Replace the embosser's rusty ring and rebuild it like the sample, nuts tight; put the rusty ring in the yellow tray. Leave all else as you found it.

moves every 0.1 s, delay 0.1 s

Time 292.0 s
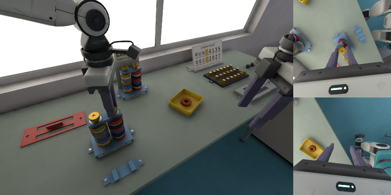C542 R575572310500600500483500401069e627512256 L473579324499600500493500400031e419488278 E496541

L500500500500555499500
L500500500500556499500e490515506
L500500501500556500500
L500500501500555500500e494512505
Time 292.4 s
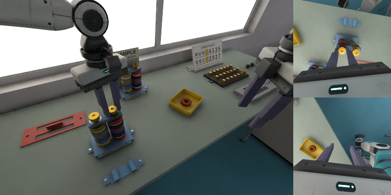C542 R575572310500600500483500401069e627512256 L473579324500600500421500438031e413497282 E496541

L500500501500555500500
L500500501500556500500e495512505
L500500501500556500500
L500500501500556500500e496511504
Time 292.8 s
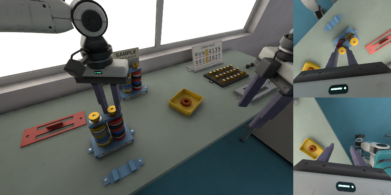C542 R575572310500600500483500401069e627512256 L473579324500600500401500517031e410502285 E496541

L501500501500556500500
L501500501500556500500e498509504
L501500501500556500500
L501500501500555500500
